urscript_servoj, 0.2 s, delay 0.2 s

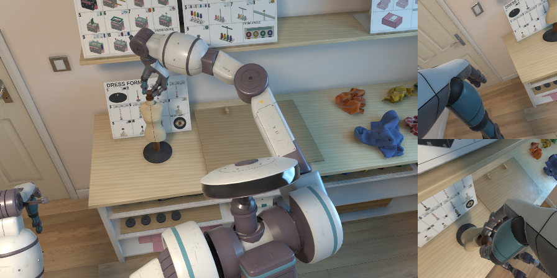R joints 147 3 -113 52 116 -98 127, 871 82 1202, -4 46 -89, 9 -88 -46, 19, tips 22 38 153, 34 77 155, 9 77 154. L joints 28 60 46 120 71 -103 7, 503 597 1105, 0 0 -100, -100 0 0, 119, tips 22 14 152, 30 -130 154, 6 -130 154. Torso joints 410. Base. Camera -305 301 2150, 63 -27 -73, -38 -92 1
servoj([2.5612, 0.0512, -1.9672, 0.9041, 2.0274, -1.7030, 2.2231]) # right
rq_move(215) # right
set_thumb([0.022, 0.038, 0.153]) # right
set_index([0.034, 0.077, 0.155]) # right
set_middle([0.009, 0.077, 0.154]) # right
servoj([0.4816, 1.0497, 0.7968, 2.0913, 1.2451, -1.8041, 0.1274]) # left
rq_move(0) # left
set_thumb([0.022, 0.014, 0.152]) # left
set_index([0.030, -0.130, 0.154]) # left
set_middle([0.006, -0.130, 0.154]) # left
set_torso([0.410])
set_base([0.000, 0.000, 0.0000])

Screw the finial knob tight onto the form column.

servoj([2.5700, 0.0128, -2.0066, 0.8653, 2.1435, -1.7566, 2.7750]) # right
rq_move(247) # right
set_thumb([0.023, 0.049, 0.150]) # right
set_index([0.033, 0.071, 0.153]) # right
set_middle([0.009, 0.072, 0.152]) # right
servoj([0.4806, 1.0483, 0.7983, 2.0929, 1.2446, -1.8050, 0.1271]) # left
set_base([0.000, 0.000, -0.0004])
